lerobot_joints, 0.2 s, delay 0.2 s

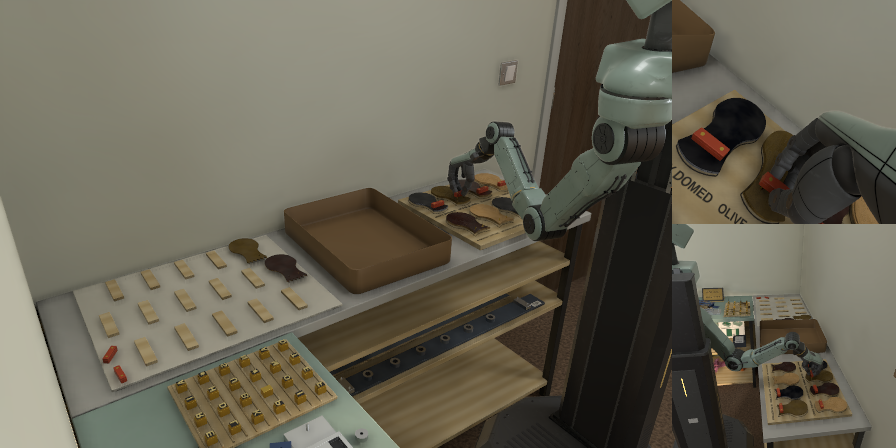R joints 109 31 94 13 -90 -18, -70 -636 65, 0 0 -100, 5 -100 0, 8, tips 20 43 148, 31 70 149, 7 69 149, -14 52 67. Torso joints 564. Base. Camera 1264 693 879, -47 -76 -45, -84 54 -2
{"j1.pos": 108.8, "j2.pos": 31.1, "j3.pos": 93.9, "j4.pos": 12.9, "j5.pos": -90.3, "j6.pos": -17.9, "grip.pos": 7, "thumb_x.pos": 19.6, "thumb_y.pos": 42.7, "thumb_z.pos": 147.9, "index_x.pos": 31.0, "index_y.pos": 70.3, "index_z.pos": 149.5, "middle_x.pos": 7.4, "middle_y.pos": 69.5, "middle_z.pos": 149.4, "ring_x.pos": -13.5, "ring_y.pos": 52.2, "ring_z.pos": 66.9, "t1.pos": 563.7, "forward.pos": 0.0, "left.pos": 0.0, "turn_left.pos": 0.0}

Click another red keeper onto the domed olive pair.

{"j1.pos": 108.9, "j2.pos": 30.7, "j3.pos": 93.6, "j4.pos": 12.9, "j5.pos": -89.6, "j6.pos": -18.1, "grip.pos": 0, "thumb_x.pos": 21.7, "thumb_y.pos": 62.5, "thumb_z.pos": 141.1, "index_x.pos": 29.0, "index_y.pos": 59.4, "index_z.pos": 145.5, "middle_x.pos": 7.3, "middle_y.pos": 59.8, "middle_z.pos": 144.7, "ring_x.pos": -13.5, "ring_y.pos": 52.3, "ring_z.pos": 66.8, "t1.pos": 563.7, "forward.pos": -0.2, "left.pos": 0.0, "turn_left.pos": 0.0}
